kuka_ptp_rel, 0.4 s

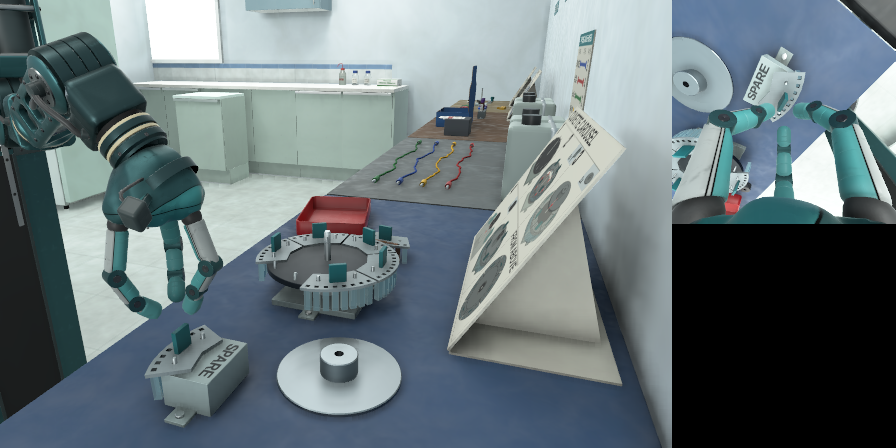R joints 21 -1 111 20 -71 152, 428 -91 106, 5 1 -100, -99 -12 -5, 26, tips 0 -21 152, 19 11 152, -18 11 152. Torso joints 835. Camera 797 -429 350, -43 84 -33, 89 45 0

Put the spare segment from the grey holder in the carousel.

PTP_REL {A1 0.11, A2 -0.02, A3 -1.03, A4 0.19, A5 0.92, A6 -0.46}
GRIP(26.1)
